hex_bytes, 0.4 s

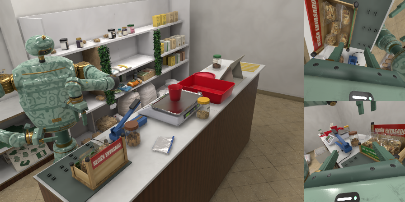R -586 734 1134, 96 4 29, 29 -1 -96, 100. L -420 647 1107, 0 100 -2, -79 2 62, 59. Base. Camera 942, -2 44 90, 100 5 0

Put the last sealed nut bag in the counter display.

8008008008008008001797D981C7F3800800800759800800800
